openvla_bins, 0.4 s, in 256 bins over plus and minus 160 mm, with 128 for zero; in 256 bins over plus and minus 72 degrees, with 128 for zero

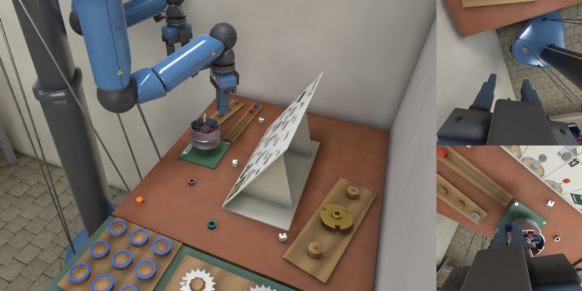R 13 -115 1074, 0 79 61, 34 57 -75, 12. L -140 -308 1244, 0 79 62, -76 41 -51, 49. Base. Camera 704, 1 -79 -62

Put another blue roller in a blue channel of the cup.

112 135 113 128 106 110 26 128 128 128 128 128 128 132 128 128 128
